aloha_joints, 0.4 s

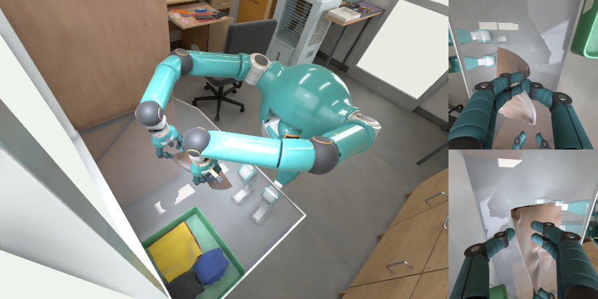R joints 115 59 -78 75 110 -102 -133, 545 -204 914, -28 2 -96, -96 7 28, 26, tips 0 -22 146, 12 20 147, -12 21 147. L joints 134 28 -97 59 -54 91 51, 532 -30 930, -22 2 -98, 97 -8 -22, 0, tips 0 5 142, 12 -8 145, -12 -7 145. Torso joints 382. Base. Camera 814 228 1574, -50 -38 -78, -71 69 12
[2.332, 0.487, -1.697, 1.037, -0.946, 1.588, 0.887, 0.00, 0.000, 0.005, 0.142, 0.012, -0.008, 0.145, -0.012, -0.007, 0.145, 2.009, 1.032, -1.369, 1.315, 1.928, -1.780, -2.315, 0.20, 0.000, -0.022, 0.146, 0.012, 0.020, 0.147, -0.012, 0.021, 0.147, 0.382, 0.000, 0.000, 0.000]

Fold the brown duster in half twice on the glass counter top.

[2.332, 0.487, -1.697, 1.036, -0.946, 1.588, 0.887, 0.00, 0.000, -0.009, 0.134, 0.012, 0.007, 0.138, -0.012, 0.006, 0.139, 1.978, 0.957, -1.322, 1.171, 1.995, -1.806, -2.464, 0.20, 0.000, -0.022, 0.145, 0.012, 0.020, 0.147, -0.012, 0.020, 0.146, 0.382, 0.000, 0.000, 0.000]
